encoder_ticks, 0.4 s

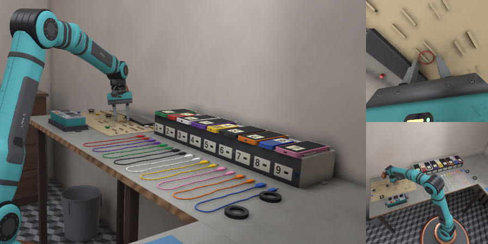R joints -55 17 94 -6 64 -25, 520 610 16, 12 2 -99, -98 14 -12, 44. Camera 289 -1100 360, 29 94 -20, 96 -29 5
1428,2236,3120,1982,2780,1763,44

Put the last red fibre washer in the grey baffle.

1426,2235,3114,1978,2791,1764,35
